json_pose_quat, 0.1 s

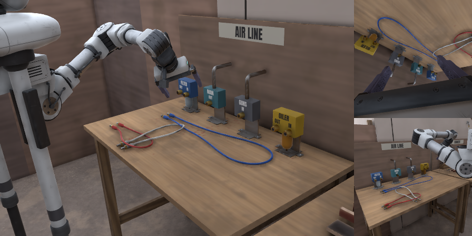R 567 -358 320, 59 4 -81, -46 84 -29, 110. Camera -365 -1060 680, 73 58 -37, 60 -80 -8
{"arm": {"position": [0.567, -0.358, 0.320], "rotation": [0.303, -0.277, 0.909, -0.069], "gripper": 0.110}}

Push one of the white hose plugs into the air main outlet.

{"arm": {"position": [0.569, -0.342, 0.309], "rotation": [0.304, -0.267, 0.912, -0.066], "gripper": 0.070}}
